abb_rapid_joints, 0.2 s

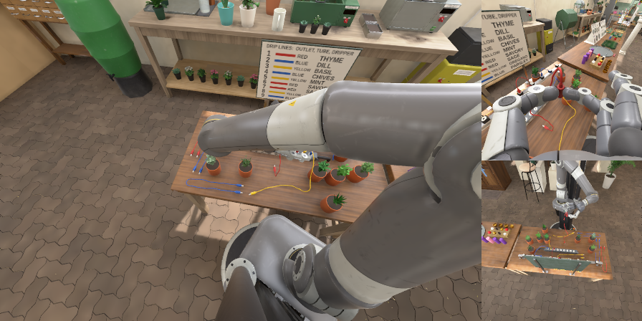R joints -10 16 71 126 155 -127 93, 383 244 440, 79 -51 -35, -53 -85 4, 6, tips 0 -17 159, 30 94 177, 0 12 161, -30 95 176. Torso joints 746. Base. Head 35 61. Camera -7 194 857, 40 28 -87, 57 -82 0
MoveAbsJ [-10.5,16.0,70.7,126.2,154.6,-126.9,93.3], vmax, fine, tool0;
g_MoveTo 5.7;
Set_thumb [0.0,-17.2,158.9];
Set_index [30.3,94.1,176.6];
Set_middle [0.0,11.8,160.9];
Set_ring [-30.3,94.6,176.2];
Set_torso [745.8];
Set_base [0.0,0.0,0.0];
Set_head [35.1,60.8];

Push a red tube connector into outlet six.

MoveAbsJ [-11.6,19.8,66.7,128.0,152.3,-126.5,97.0], vmax, fine, tool0;
g_MoveTo 0.0;
Set_thumb [0.0,-2.2,148.9];
Set_index [30.3,94.1,176.7];
Set_middle [0.0,-12.2,143.9];
Set_ring [-30.3,94.2,176.3];
